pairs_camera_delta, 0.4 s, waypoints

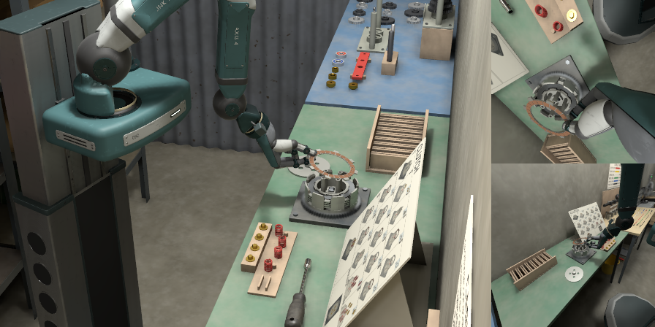R 152 -19 1843, 99 8 15, -15 80 57, 0, tips 16 40 124, 17 53 125, 7 45 63. Base. Camera 1041, -2 -86 -50

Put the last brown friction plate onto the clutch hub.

position x=+6 y=+38 z=+18 rotation rx=-1.0 ry=-2.6 rz=+5.3 grip=+1 thumb thumb_x=+1 thumb_y=+9 thumb_z=-3 index index_x=+1 index_y=-9 index_z=-3 middle middle_x=+0 middle_y=+0 middle_z=+0 | base forward=+0 left=+0 turn_left=+0.0
